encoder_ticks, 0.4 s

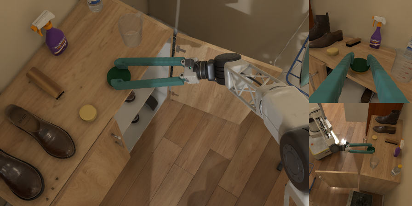R joints -1 32 106 92 61 45, 982 378 869, 32 88 -34, 94 -34 0, 57. Torso joints 171. Camera 419 358 2045, 33 -7 -94, -22 -98 -1
2034,2416,3259,3092,2744,2555,57,171

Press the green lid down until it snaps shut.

2032,2424,3263,3091,2736,2549,57,169
